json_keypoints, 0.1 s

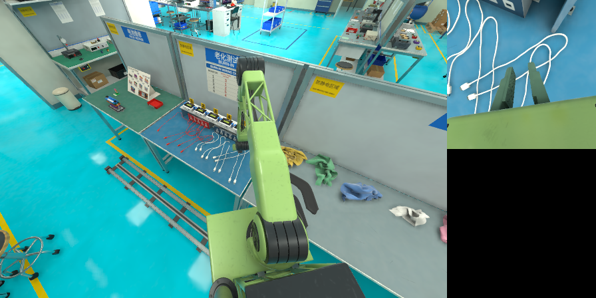R 763 -73 85, 50 -5 -87, -9 -100 0, 26. Base. Head -10 52. Camera 14 182 1088, 61 -11 -79, -17 -99 0
{"arm": {"points": [703.6, -67.7, 188.5, 765.5, -50.4, 84.6, 761.3, -95.9, 84.5]}, "base": [0.0, 0.0, 0.000], "head": [-0.173, 0.907]}

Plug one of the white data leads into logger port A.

{"arm": {"points": [734.4, -31.7, 186.5, 790.5, -0.4, 82.6, 797.0, -45.7, 82.5]}, "base": [0.0, 0.1, 0.000]}
